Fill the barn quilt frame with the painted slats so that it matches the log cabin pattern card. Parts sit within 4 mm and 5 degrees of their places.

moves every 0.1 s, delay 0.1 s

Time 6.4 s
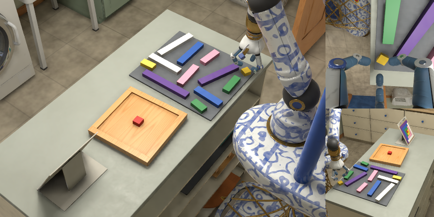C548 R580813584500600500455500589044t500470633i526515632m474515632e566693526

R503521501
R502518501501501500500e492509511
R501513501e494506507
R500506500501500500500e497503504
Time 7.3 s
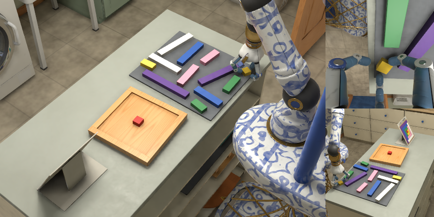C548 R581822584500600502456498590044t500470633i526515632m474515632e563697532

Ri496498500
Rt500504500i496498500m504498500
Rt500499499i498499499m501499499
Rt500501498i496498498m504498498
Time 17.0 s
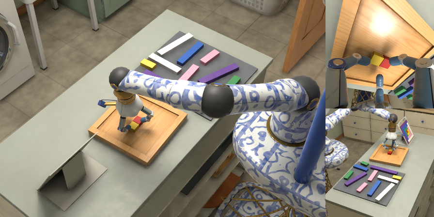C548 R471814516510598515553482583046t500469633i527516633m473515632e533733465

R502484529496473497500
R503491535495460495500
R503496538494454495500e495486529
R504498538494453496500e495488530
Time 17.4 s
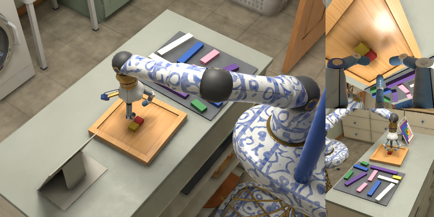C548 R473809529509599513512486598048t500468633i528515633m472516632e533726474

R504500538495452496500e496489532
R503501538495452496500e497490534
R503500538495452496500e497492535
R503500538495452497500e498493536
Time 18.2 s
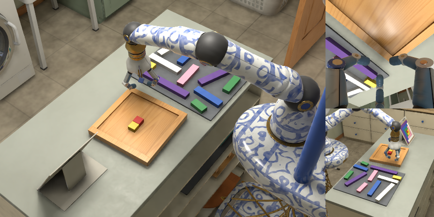C548 R477809560504600507404502529048t500468633i528515633m472516632e532720502

R504500539497452499500
R504500538497452500500
R503501538497452500500e504507535
R503502539497453500500e503511535
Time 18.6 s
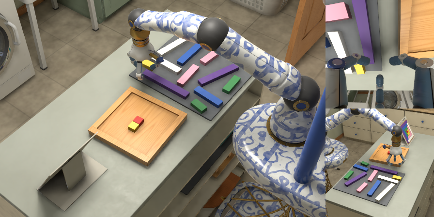C548 R479809576502600504408504461048t500468633i528515633m472516632e534720519

R503504539498460500500
R504506539499469501500
R503511533499482501500
R502514523
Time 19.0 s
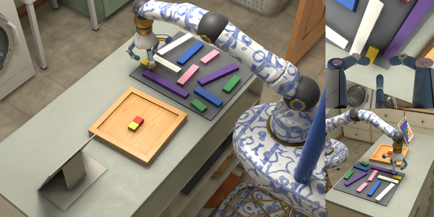C548 R481812592501600502440502420048t500468633i528515633m472516632e536726533

R501510512
hold
hold
hold
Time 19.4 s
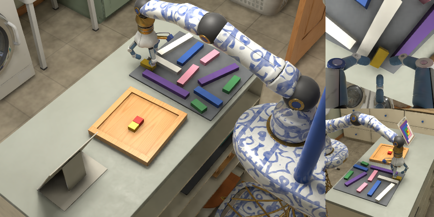C548 R482815597501600501442501418048t500468633i528515633m472516632e536731539

R499505499
R498509497
R498513497
R498513497501500500500
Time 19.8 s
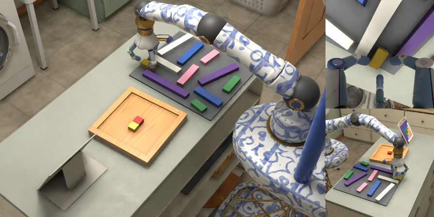C548 R481818596501600502442502419048t500468633i528515633m472516632e535731539

R499512499
R500508499
R500504500
hold
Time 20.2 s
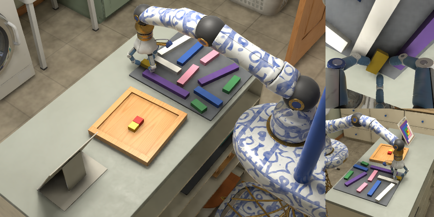C548 R481822596501600502442502419048t500468633i528515633m472516632e534733538

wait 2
Rt500505500i495498500m505497500
Rt500511500i490495500m510494500
Ri489494500m510494500
Rt500505500i495497500m506496500
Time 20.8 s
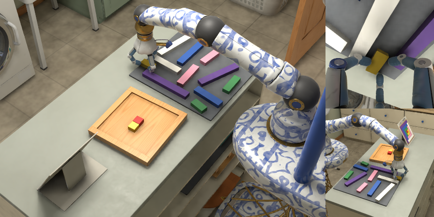C548 R481822596501600502442502419039t500473633i524514633m476514633e534733538

Rt500500499i502499499m505496499
Rt500502498i498496498m502497498
Rt500504497i496496497m503496497
Rt500504498m501497498
hold
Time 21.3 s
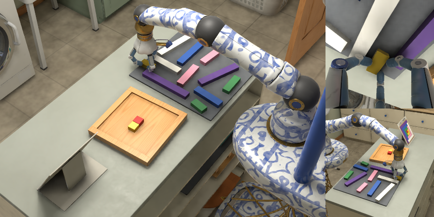C548 R481822596501600502442502419033t500473634i520513633m481513633e534733538

Ri498496499
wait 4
R500501500
Ri500496499m500496499
hold
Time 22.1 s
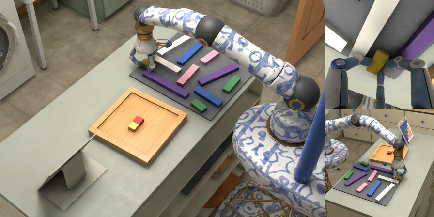C548 R481822596501600502442502419032t500473634i518513633m482513633e534733538

hold
R500491498i498497499m502497499
R500481494500501500500
R498473484500508500500
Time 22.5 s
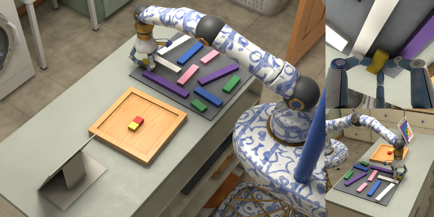C548 R481820595501600503442502419032t500472634i518513633m482513633e534733538

R496473471499516500500
R492480456499528500500e497481466
R490488445499537499500e495484458
R489494439499542499500e495488455
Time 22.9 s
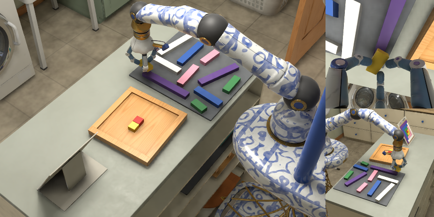C548 R478811581501600502420501439031t500472634i517513633m482513633e535724529

R489495438499543499500
R489496438499544499500
R489495438500544499500
R489496438500543499500
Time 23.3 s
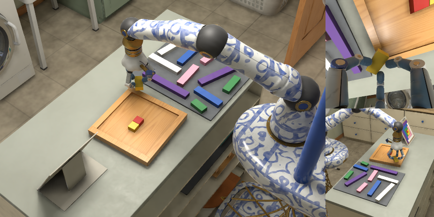C548 R471808556501600500400501497031t500472634i517513633m482513633e532720510

R489497439499541499500
R490500445499534499500e499505465
R492504453500525499500
R494509465500513499500
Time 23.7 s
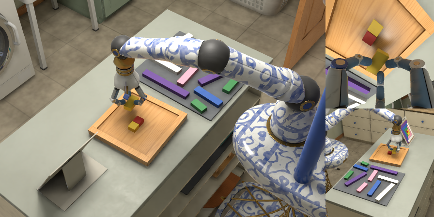C548 R466808532502600499413502549031t500472634i517513633m482513633e532720494

R496511477
R498508489499501500500
hold
hold
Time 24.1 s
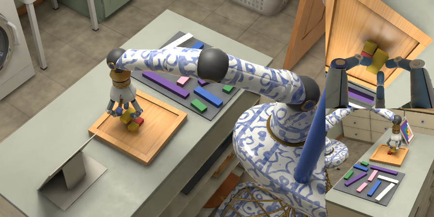C548 R464811523503600499417503556031t500472634i517513633m482513633e531722488

hold
hold
hold
R500504501501500498500
R499509502502500497500
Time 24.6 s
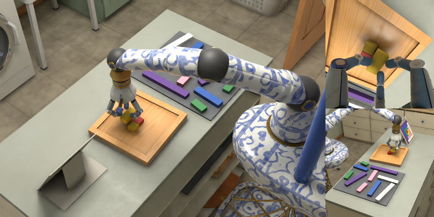C548 R464811523503600499417503556031t500472634i517513633m482513633e531722488

R499512502
R500512500
R502510499
R502507499
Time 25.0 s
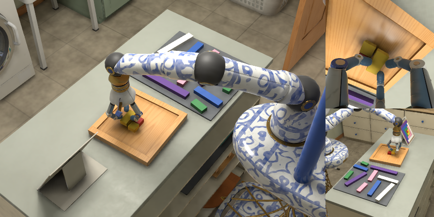C548 R464816524505600500417504556031t500472634i517513633m482513633e529725489

R501504499
R500501500
hold
hold
Rt500503498m501498499
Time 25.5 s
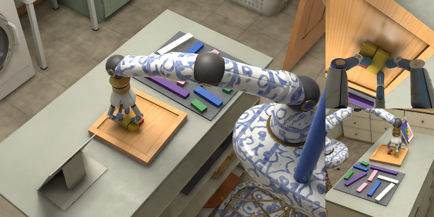C548 R464818524505600500417504556031t500472634i517513633m482513633e529726488

Rt500501500i500499500m500499500
Rt500499500i501500500m499500500
Rt500498500i501501500m499501500
Rt500498500i502502500m498501500
Rt500495499i508504500m493503500
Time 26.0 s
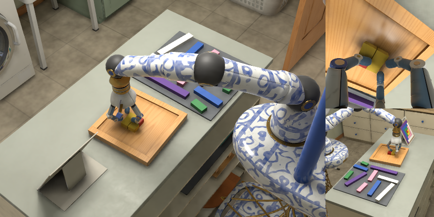C548 R464818524505600500417504556033t500471634i518513633m481513633e529726488

Rt500497499i508503500m492503500
Rt500499499
Ri503500500m497501500
hold
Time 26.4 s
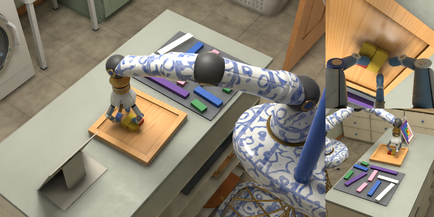C548 R464818524505600500417504556046t500468633i526516633m474516633e529726488

Rt500501500
Ri501500500
hold
R502498500t500499500m499500500
R508491502500503500500i501500500
R516484505501509500500
R528484510502521500500
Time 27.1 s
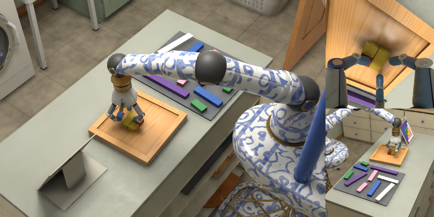C548 R466815524505600500419504558047t500468633i527516633m473516633e530724488

R539489513502534500500e519477486
R546494515502541501500e520478485
R548497516502544501500e520481486
R549499517502545501500e518483488
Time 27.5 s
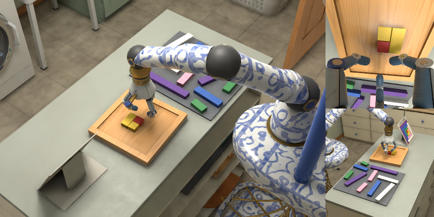C548 R483811529503600501456501590048t500468633i528516633m473516633e538714483

R549500517502545500500e516486489
R549500516502544500500e515488490
R549500516502544500500e514490491
R549500517502545501500e512492492
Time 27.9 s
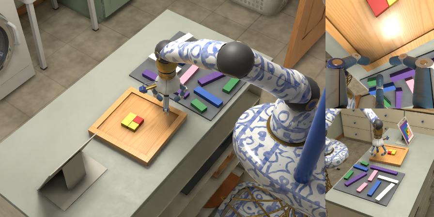C548 R503811535502600501518499598048t500468633i528516633m473516633e545708478

R549501517501544501500e509494493
R546504515501536500500
R541507513501527500500
R531510511501515500500
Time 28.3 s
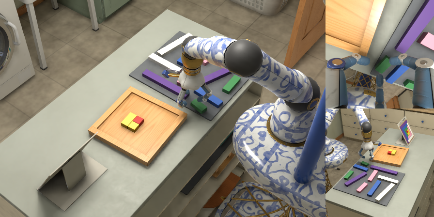C548 R523812540500600502568499573048t500468633i528516633m473516633e549704476

R521512508500506499500
R510508504
R504503501
R501500500
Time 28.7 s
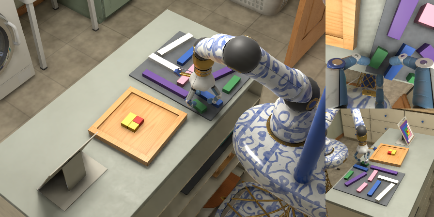C548 R531816543501600502575498566048t500468633i528516633m473516633e549704479

hold
hold
hold
R500507501500499500500
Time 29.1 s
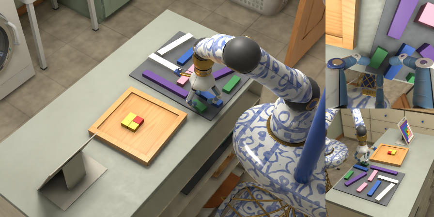C548 R531816543501600502575498566048t500468633i528516633m473516633e549704479

R500513502499499501500
R500514502
R500511501
R500507500
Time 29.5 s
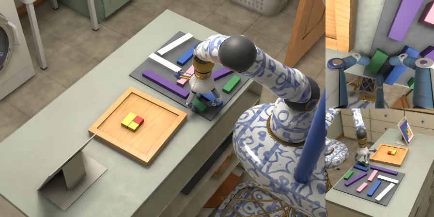C548 R531821543500600501574499567048t500468633i528516633m473516633e546705481

hold
hold
R500499500
hold
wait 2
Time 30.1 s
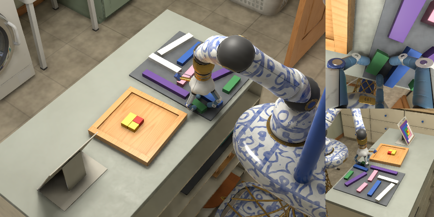C548 R531822543500600501574499567048t500468633i528516633m473516633e545706482

R499499500
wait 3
Rt500505500i495497500m505497500
Rt500511500i490495500m510494500
Ri489494500m511494500
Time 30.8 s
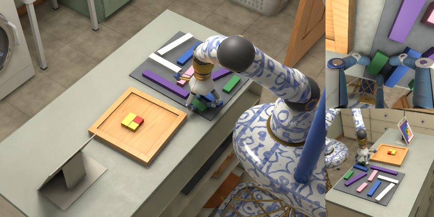C548 R531822543500600501574499567046t500469633i527515633m474515633e545706482

Rt500501500i499500500m505497500
Rm505495499
Rt500503498i497496497m502496497
Rt500504498m503496497
hold
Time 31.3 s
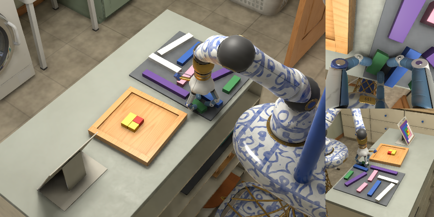C548 R531822543500600501574499567034t500473633i521513633m481513634e545706482

hold
R499492500m501496498
R496482499
R488474496500498500500e511495488
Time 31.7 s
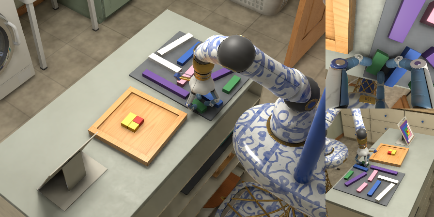C548 R531821543500600501574499567032t500473633i519513633m482513633e546705482

R478473494500497500500
R462479490499494500500
R451487488499493500500
R444493486499492500500
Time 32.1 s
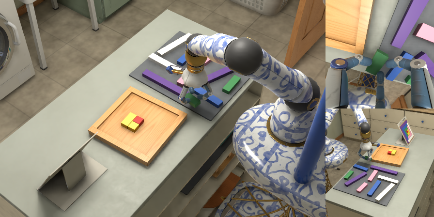C548 R524811542499600501572500569032t500472634i518513632m482512632e549704477

R443494485499491501500i500496499m500497500
R443495485498491501500e482519501
R444496485498492502500e481521503
R449500487499493502500i498497499m501497499
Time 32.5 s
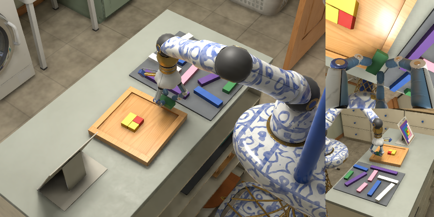C548 R498808536500600499562501578032t500472634i518512632m482512632e543711476

R457504489499495502500
R469508492499497501500
R479511495
R489508497
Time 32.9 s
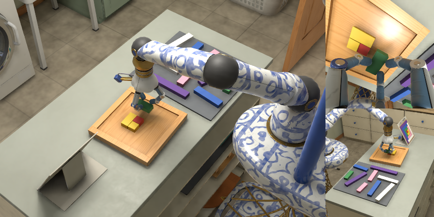C548 R480809532499600498556502583032t500472634i518512633m482512633e536719479

hold
hold
R501500500500500501500
R500500500
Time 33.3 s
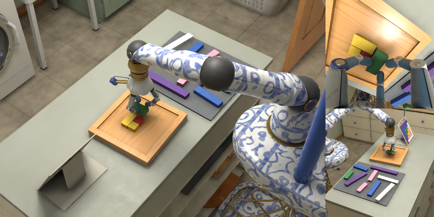C548 R477811532499600498556502583032t500472634i518512633m482512633e534721479

hold
R500500500
R500504501498500502500
R499508502497500503500
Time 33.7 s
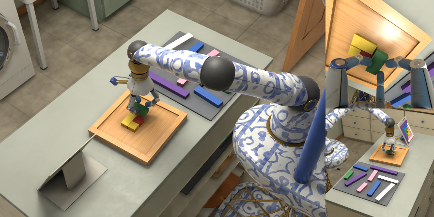C548 R477811531498600498556503583032t500472634i518512633m482512633e534721479

R499511502
R500512500
R500510499
R500507499
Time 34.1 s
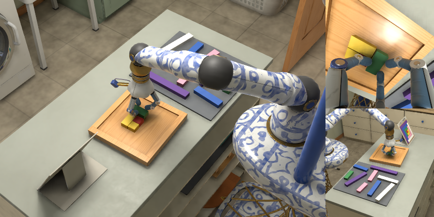C548 R477816532496600495556506583031t500472634i518512633m482512633e533722481

R499504499
hold
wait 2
Rt500502499i500499499m500499499
Rt500500499i501500500m501500500
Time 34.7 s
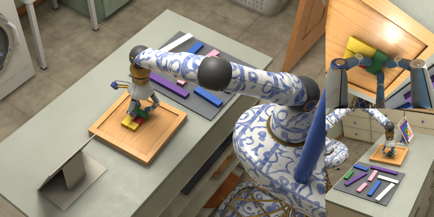C548 R476818531496600496556506583031t500472634i518512632m483512633e533723481

Rt500499500m499501500
Rt500498500i502501500m498501500
Rt500497500i503502500m497501500
Rt500495500i506503500m493503500
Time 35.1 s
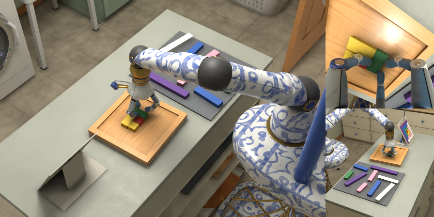C548 R476818531496600496556506583032t500472634i518512632m482513632e533723481

Rt500497499i507503500m492503500
Rt500500499m494502500
hold
hold
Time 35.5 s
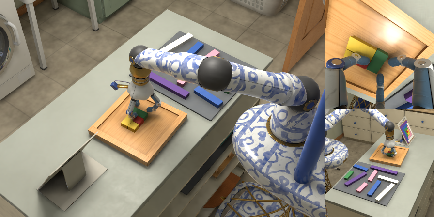C548 R476818531495600496556506583046t500468633i525516632m475516632e533723481

Ri501500500
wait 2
R498492500499486496500
R495486500497472492500e492506515
R491489500495463490500e486514521
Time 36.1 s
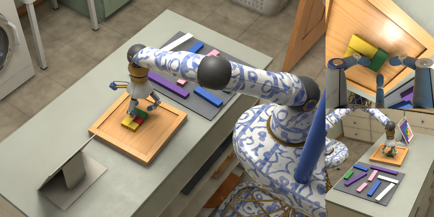C548 R476815531500600494545505589046t500469633i527516632m474516632e532723482

R490498499494462490500
R494505500496474493500
R498508500
R500507499
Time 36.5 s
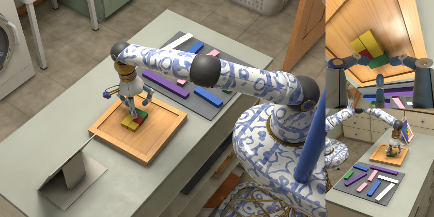C548 R473815531515598491504509600046t500469633i527516632m474516632e527729490

R500505500
R501503500
R502501499
R502500499
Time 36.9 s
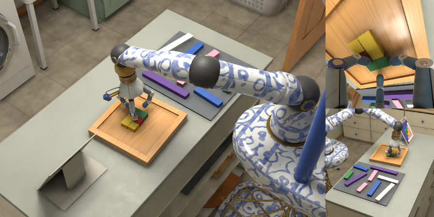C548 R473817531515598491504509600046t500469633i527516632m474516632e527730490

R502500499
R502499499
R502499499
hold
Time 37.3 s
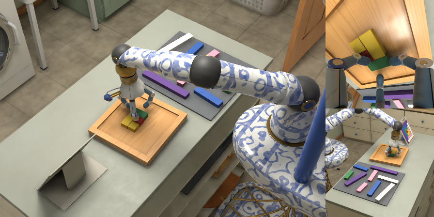C548 R474817530515598491504509600046t500469633i527516632m474516632e527729490

hold
R499500500
R498499501
R497494502
R498490502
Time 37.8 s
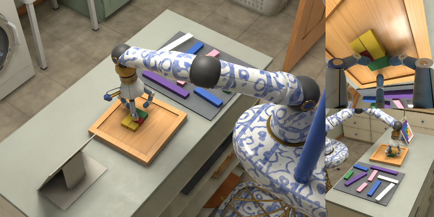C548 R474817530515598491504509600046t500469633i527516632m474516632e527730490

R500491501
hold
hold
R500500500
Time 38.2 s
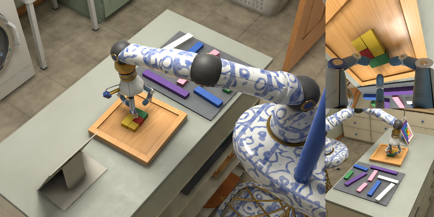C548 R473814531515598491504509600046t500469633i527516632m474516632e528728490

R501499501t500499500i501500500m499500500
R507491504500499500500
R516484508500497501500
R531484515499491502500
R542490521499485503500e520469496
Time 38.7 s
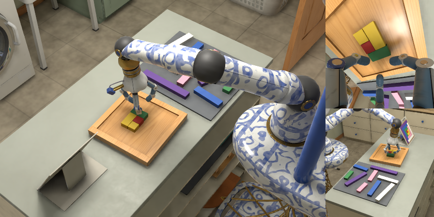C548 R478810533514599491501509600048t500468633i528516632m473516633e530725490

R551496525499482504500e522468498
R555499527500480504500
R558500528500478504500
R558501529501478504500
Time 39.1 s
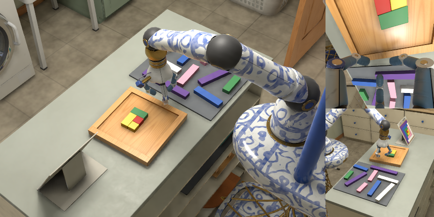C548 R500808543509599493474509596048t500468633i528516632m473516633e539711489

R558501529501478504500
R558501529501478503500
R558501529502479503500e526478521
R557501530502479503500e526481522
